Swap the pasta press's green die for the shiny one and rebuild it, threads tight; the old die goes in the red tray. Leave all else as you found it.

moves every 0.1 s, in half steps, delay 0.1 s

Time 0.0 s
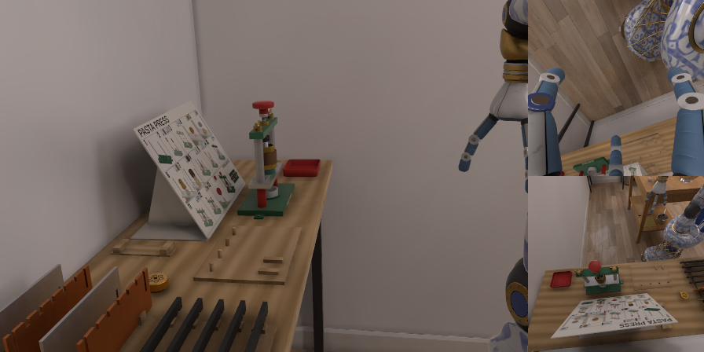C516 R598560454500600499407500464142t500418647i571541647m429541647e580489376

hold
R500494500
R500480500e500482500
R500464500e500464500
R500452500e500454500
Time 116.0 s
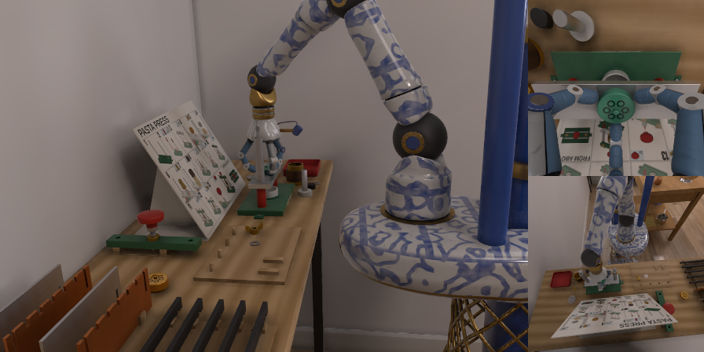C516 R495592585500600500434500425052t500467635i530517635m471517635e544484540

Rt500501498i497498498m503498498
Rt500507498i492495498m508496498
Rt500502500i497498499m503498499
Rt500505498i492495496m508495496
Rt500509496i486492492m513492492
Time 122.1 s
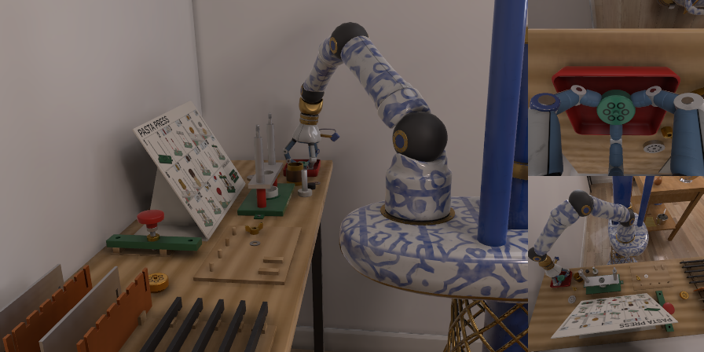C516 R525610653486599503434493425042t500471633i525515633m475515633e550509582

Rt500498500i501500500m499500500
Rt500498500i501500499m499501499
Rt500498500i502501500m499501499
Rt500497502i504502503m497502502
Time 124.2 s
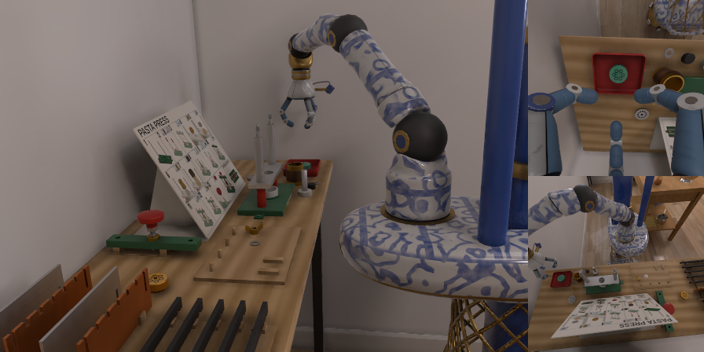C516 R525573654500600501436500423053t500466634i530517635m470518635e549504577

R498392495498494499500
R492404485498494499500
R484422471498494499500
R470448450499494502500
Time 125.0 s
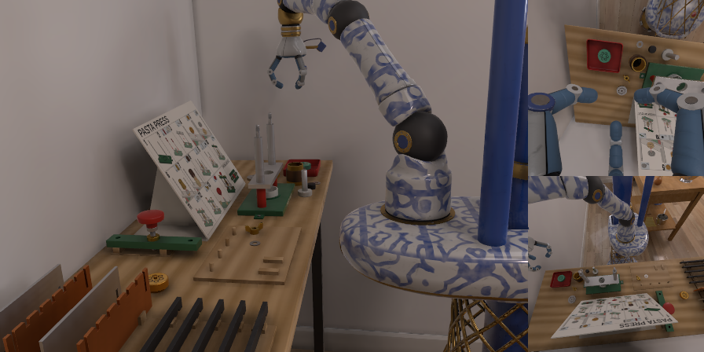C516 R516543640500600501443500418054t500465636i530517635m469518636e547495566

R442516404500494500500i501500501
R442516404500494500500
R443516407500494500500
R441516406497494501500
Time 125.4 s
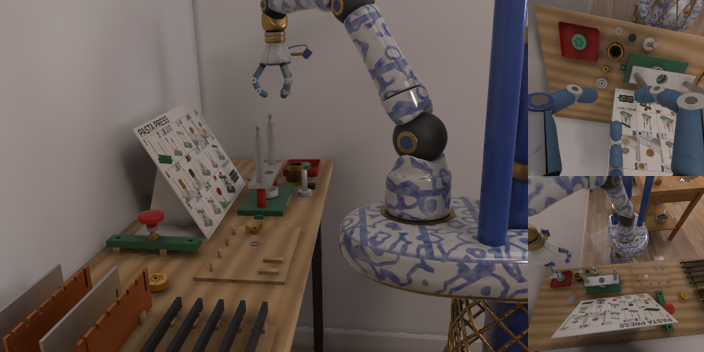C516 R504547620500600501447501415054t500465636i531517636m469518636e547486551

R441516406497494501500
R443516407500494500500
R442516404500494500500
R442516404497494501500
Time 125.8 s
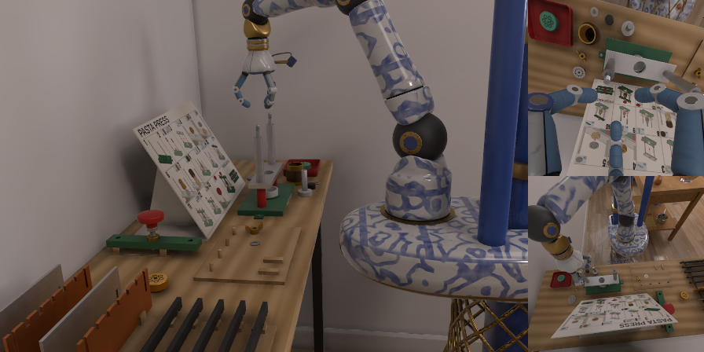C516 R492550600500600501451501413055t500465636i531517636m469518636e547482541

R444516405497494501500
R444518405500494500500
R445516403500494500500t500500501m500500501
R447516402497494501500
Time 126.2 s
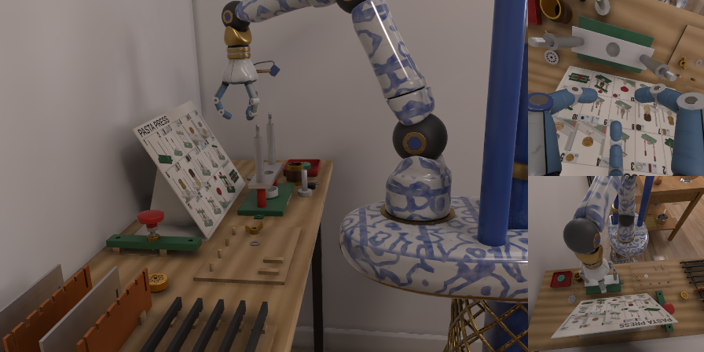C516 R480554580500600501454501411055t500465636i531517636m469518636e546481535

R452516402497494501500
R456518398499494502500
R462518396500494500500
R465516394498494499500
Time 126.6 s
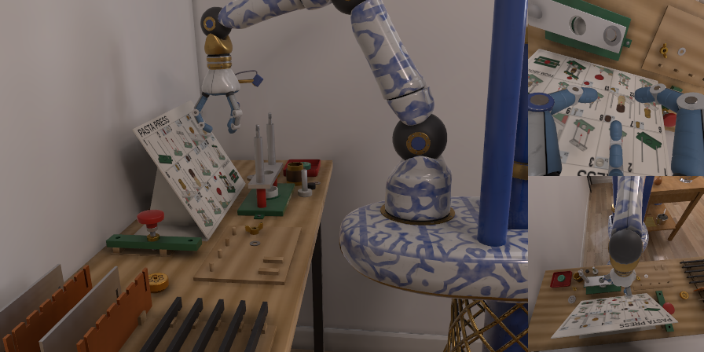C516 R469558559500600501458501409055t500465637i531517636m469518637e543481530

R467516395497494501500
R467516395499494502500
R467516395499494502500
R466518392498492499500
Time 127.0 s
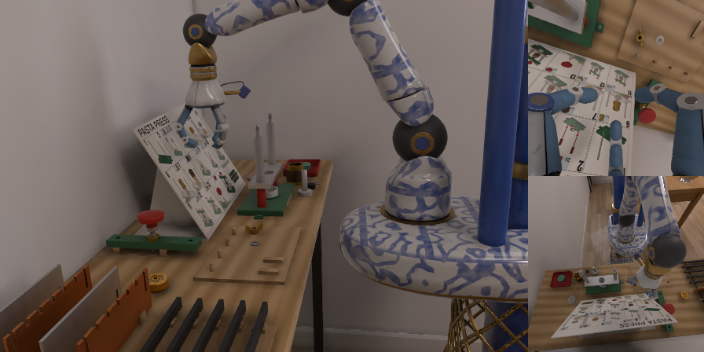C516 R462561537500600501462501407055t500465637i531517636m469518637e540482524

R467518395498494499500
R467516395499494502500
R469516396499494502500
R470518394500494500500
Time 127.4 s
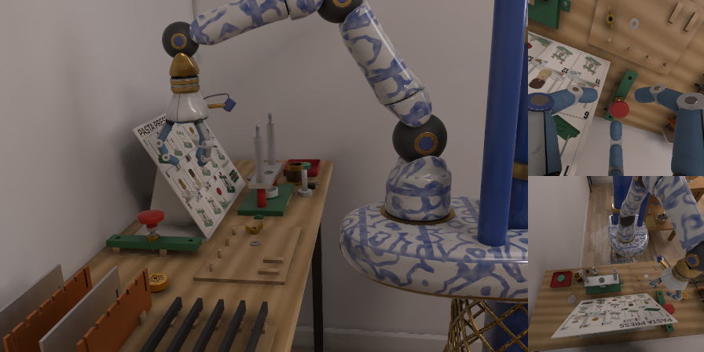C516 R455565514500600501467501406055t500465637i531517636m469518637e534486518

R467518395500494500500
R467518395497494501500
R469518396497494501500
R470524398499494502500
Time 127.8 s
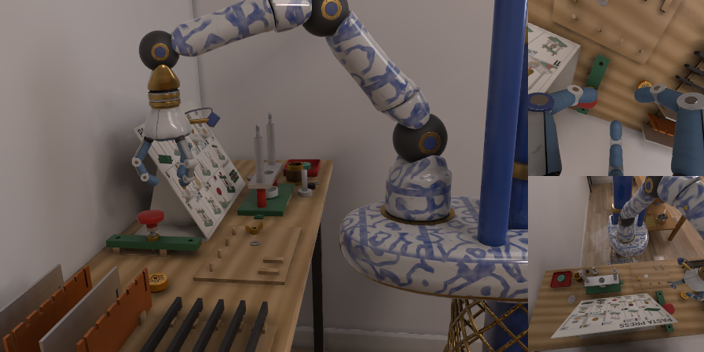C516 R448568492501600501471501404055t500465637i531517636m469518637e525492510

R470536406499494502500
R476556424499494502500
R483576446499494502500
R491592470499494502500
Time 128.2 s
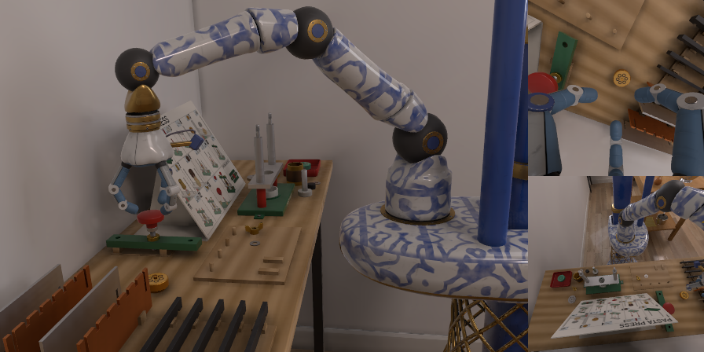C516 R441576473500600501475501403055t500465637i531517636m469518637e516502501

R497598489499494502500
R500584500
R499562502499496502500
R500532500
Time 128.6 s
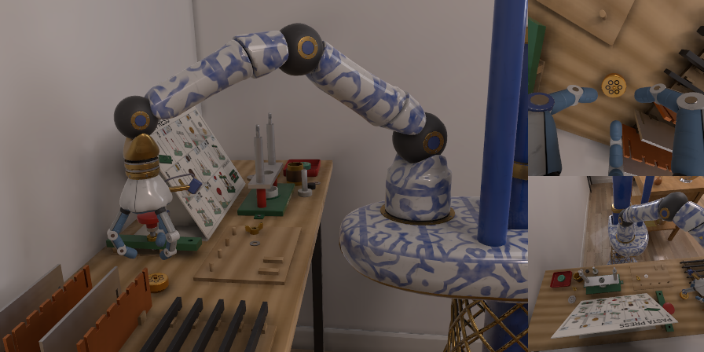C516 R440596469500600501479501402055t500465637i531517636m469518637e511509498

R502510501
hold
hold
R496520503
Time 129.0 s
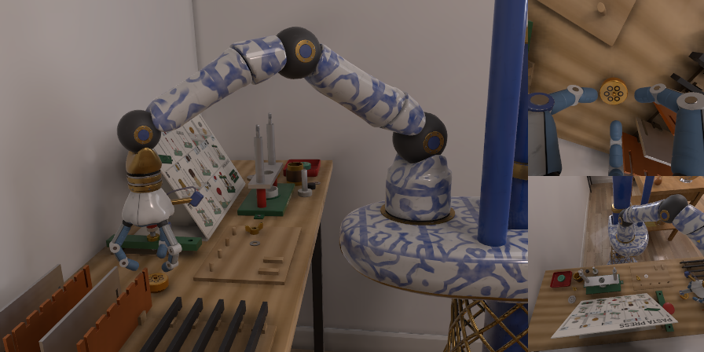C516 R440600469499600500480500402055t500465637i531517636m469518637e511510498

R494540503e487520491
R494544503499500497500
R497536501
R499528502
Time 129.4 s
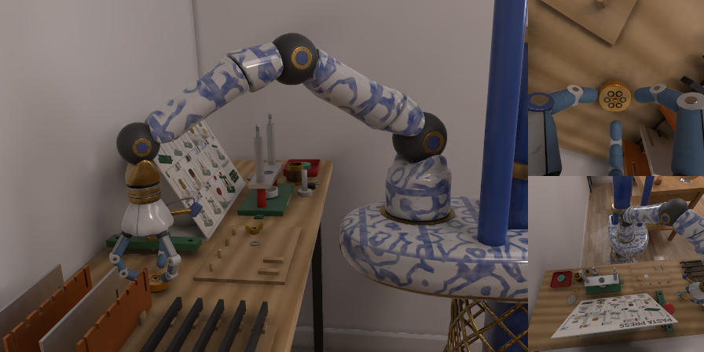C516 R439606469500600500480500402055t500465637i531517636m469518637e509513497

R502522501
R500512500
hold
R500500500
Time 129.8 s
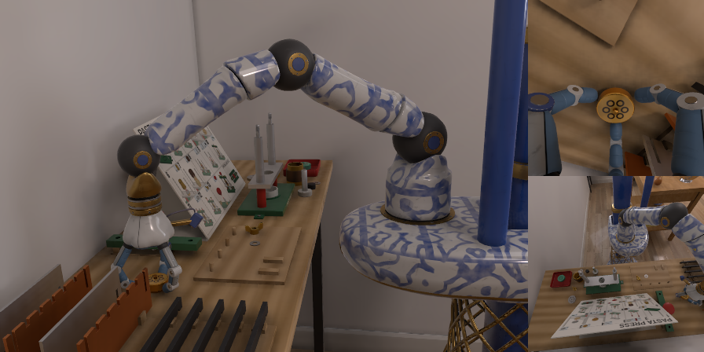C516 R439611469501600500480500402055t500465637i531517636m469518637e507515497

Rt500502498i497499497m502499497
Rt500509495i492496496m507496495
Rt500512496i490494497m510494496
Rt500507498
Rt500500501i496497498m503498499
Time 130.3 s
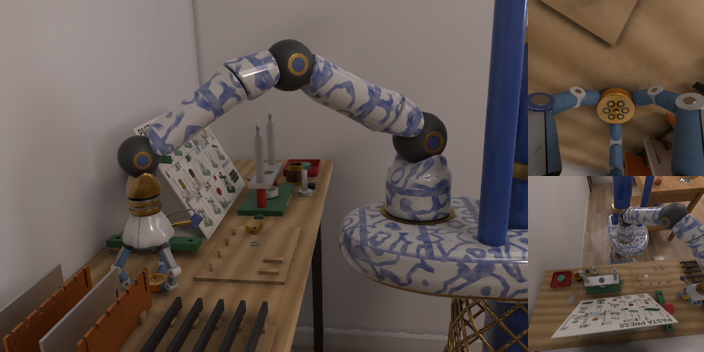C516 R439611469500600500480500402044t500470634i526516634m474515633e507515497

Rt500505497i490493493m509495495
Rt500511495i485490490m514493492
hold
Rt500509497i489493494m510495495
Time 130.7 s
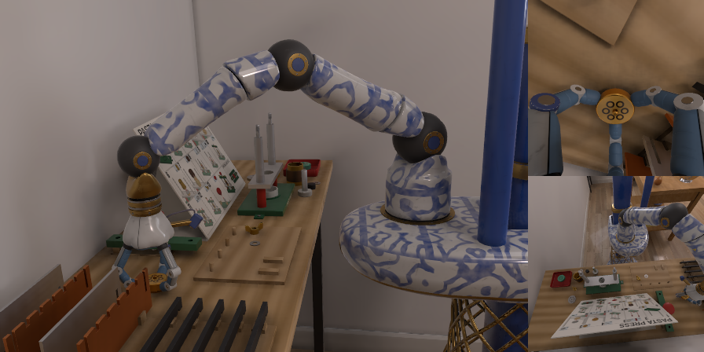C516 R439611469501600500480500402042t500470635i525515633m476513633e507515497

Rt500506498i491494496m507497497
hold
R500496500
R500486500t500507497
R501470503
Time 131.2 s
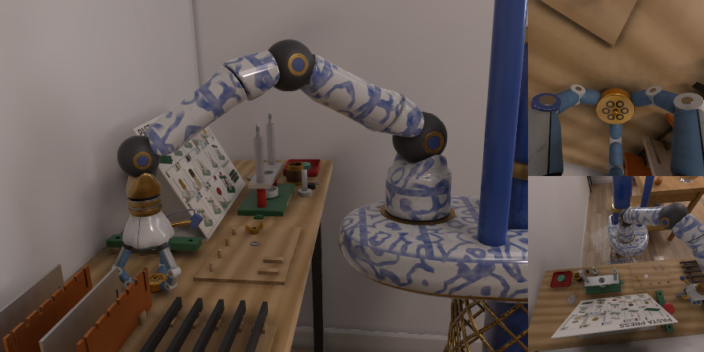C516 R439611469501600500480500402042t500469635i525515633m476513633e507515497

R505448512500502500500
R510432523500504500500t500508496i491493495m508496496
R522426545500506500500t500509496i489492494m510495495
R533430567500508500500t500511495i487491493m512494494
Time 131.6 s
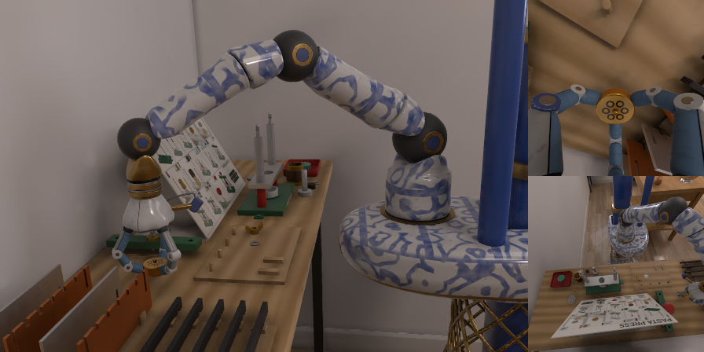C516 R440602472500600500479500402042t500469635i525514633m476513633e510510499

R540438584500510500500i486491492
R541446589500510500500
R542452592501510498500
R544454593501508498500
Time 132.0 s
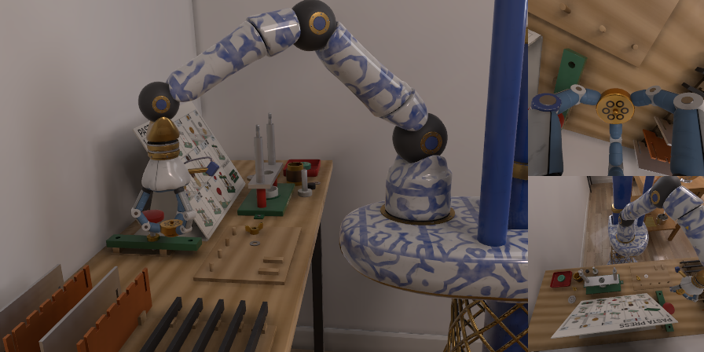C516 R448589487499600500472499404041t500470635i525514633m476513633e520496508

R544452593501508498500
R544452593501510498500
R544452593501510498500
R544452593501508498500
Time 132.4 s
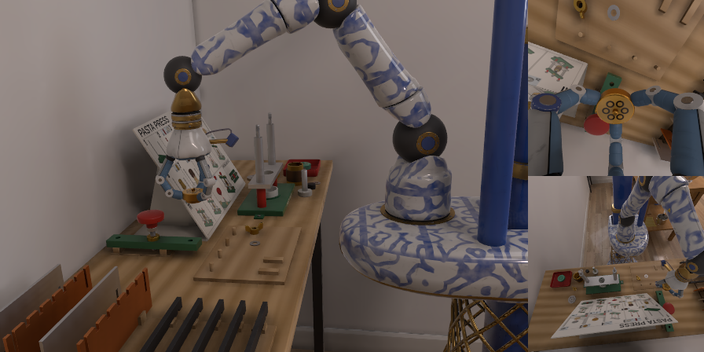C516 R457579507500600500466499406041t500470635i525514633m476513633e532487516

R544452593501508498500i487490493
R544454593501510498500
R542454592501510498500
R544452593501508498500
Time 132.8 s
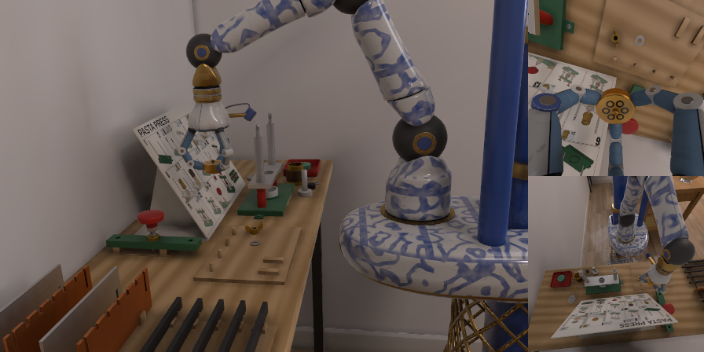C516 R467570526500600500460499408041t500470635i526514633m477513633e543481522

R544452593502508501500
R544452593502510501500
R542452592501510498500
R542454592501508498500t500512494
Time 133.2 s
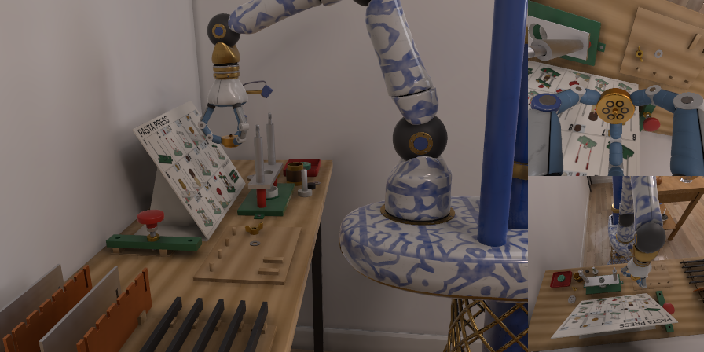C516 R476560545499600500454499411041t500470635i526514633m477513633e552478525

R544454593501508498500
R544454593501510498500
R542456592503510499500
R541462589503508499500
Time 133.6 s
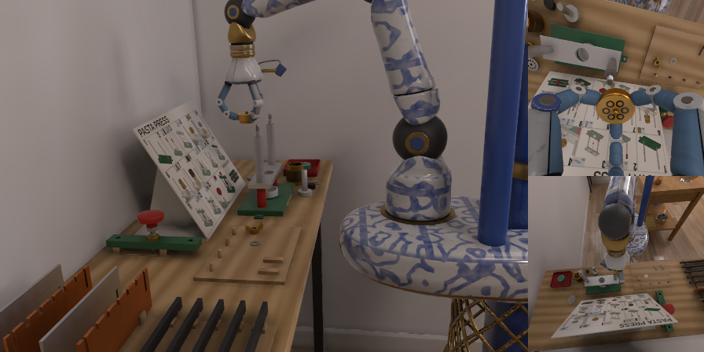C516 R485550565500600499448499415041t500470635i526514633m477513633e556477528

R538482579500508500500
R532510564500510500500
R521546542501510498500
R513574527503508499500
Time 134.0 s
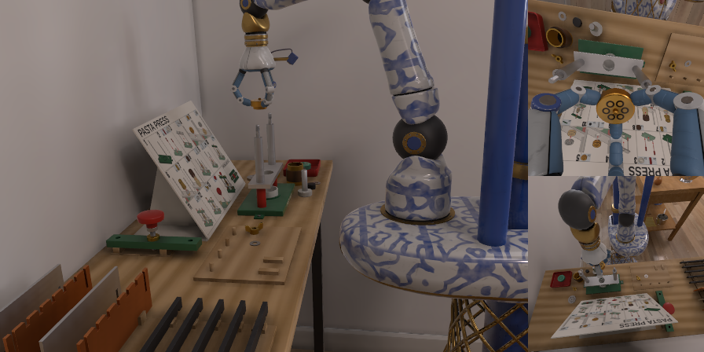C516 R493547581500600499443499418041t500470635i526514633m477513633e556477531

R505596512502508501500m510493494
R503604504500510500500
R500606500500510500500
R498602499500508500500
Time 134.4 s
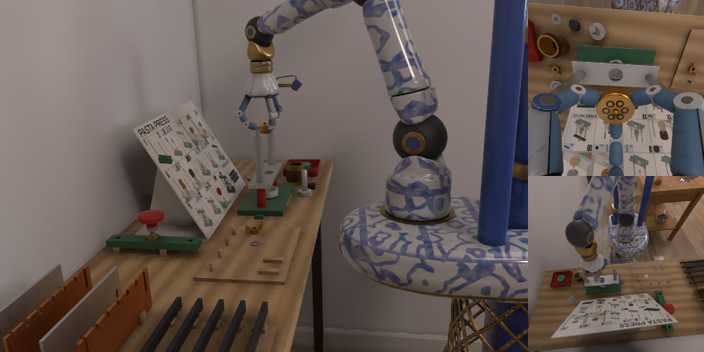C516 R495566585500600500437500422041t500470635i526514633m477513633e553479534

R501582498502506501500
R501560498502504501500e475510505
R501530498
R500508500
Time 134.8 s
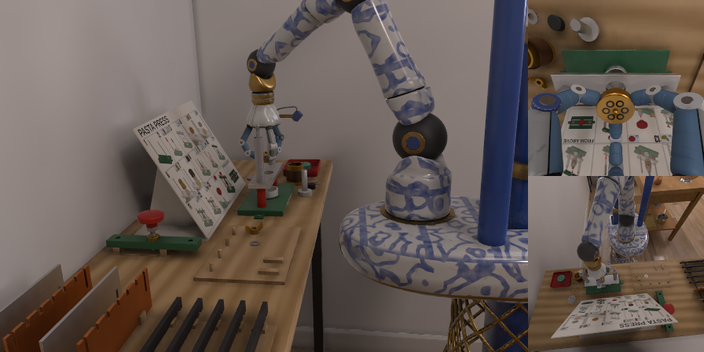C516 R495584585500600500434500425041t500470635i526514633m477513633e547482537

hold
R500498500
R498500499
R498510499
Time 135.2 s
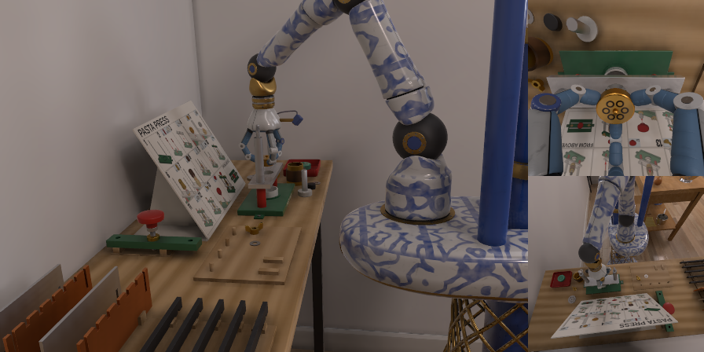C516 R495586585500600500434500425041t500470635i526514633m477513633e546482537

R497520501
R500524500
R500520500
R500518500
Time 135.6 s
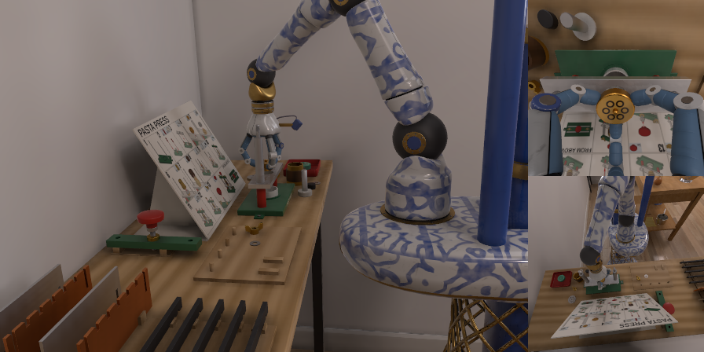C516 R495589585500600500434500425041t500470635i526514633m477513633e544483538

R500516500
R502510501t500512493m509493495
hold
hold
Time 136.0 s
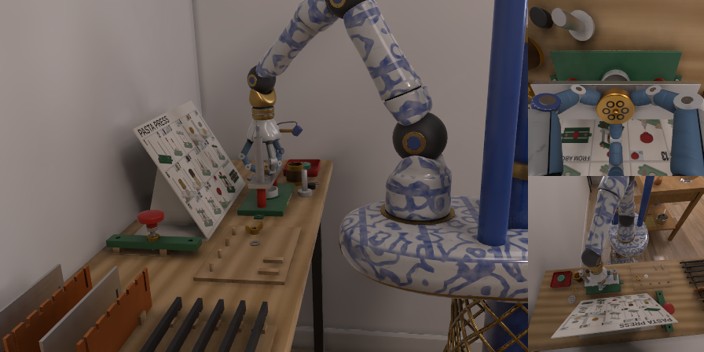C516 R495593585500600500434500425041t500470634i526514633m477513633e543484539

hold
R500502500t500506497i493495497m505496498
Rt500500501i499500500m501500500
Rt500499500i501500500m499500500
Rt500498500i501501500m499501500
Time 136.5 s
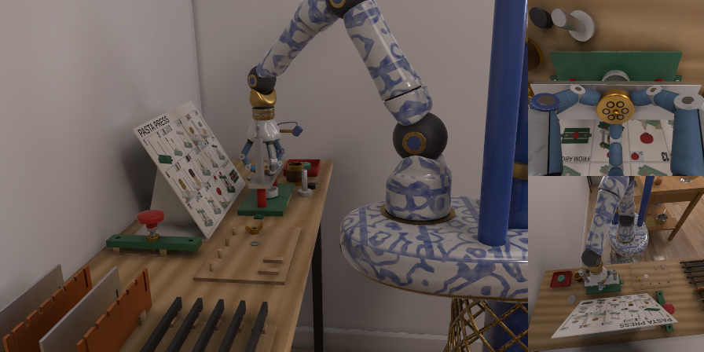C516 R495593585500600500434500425043t500469634i526515633m476514633e543484539

R500502500t500498500i502500500m498501500
Rt500497501i502501501m498501500
Rt500496502i504502503m495503502
Rm496502502
Rt500497501i504503503
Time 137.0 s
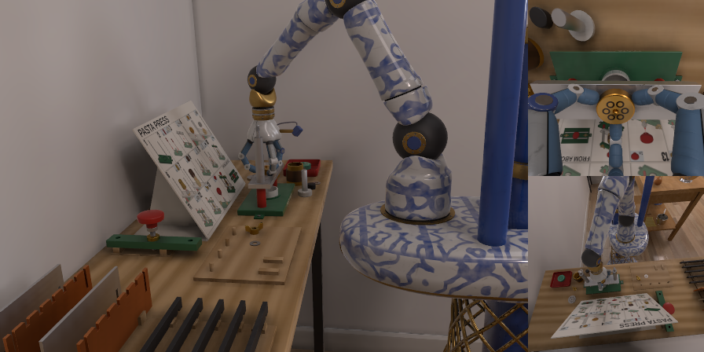C516 R495593585500600500434500425048t500467634i528516634m473515634e543484539

Rm499501500
R501492498
R501470498t500499500i504503503
R500444500t500501500i501501501
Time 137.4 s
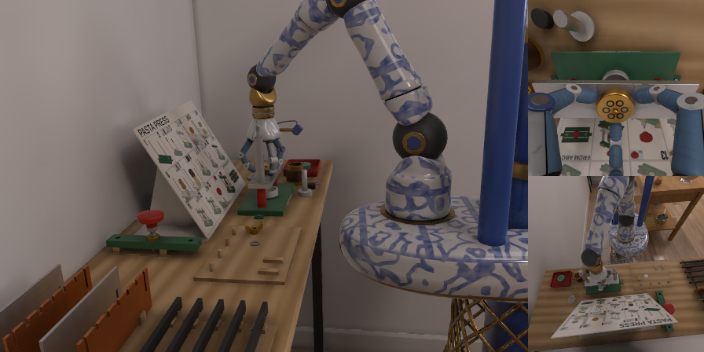C516 R495591585500600500434500425054t500465635i531518636m470517635e543484539

R500424500i499499499
R500408500
R499396502i498499498
R497392505
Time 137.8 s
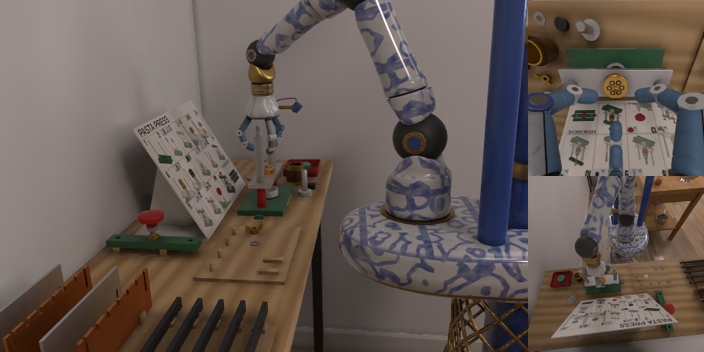C516 R495574585500600500434500425053t500466635i530518636m470517635e549480535

R494396515
R488416532
R483446550
R476478571
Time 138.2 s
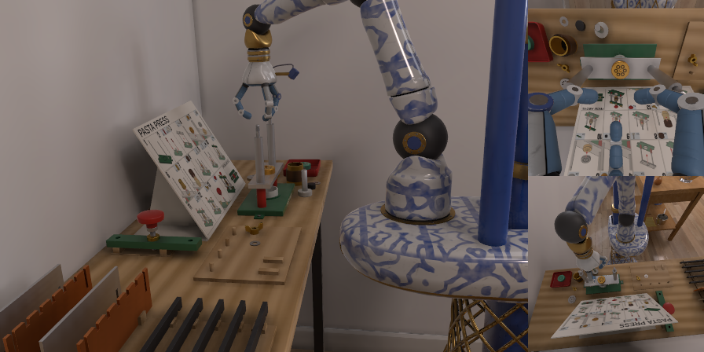C516 R493555590500600500434500425052t500466635i529517635m470517635e552479534

R471506591
R470528600
R474544601
R479556595
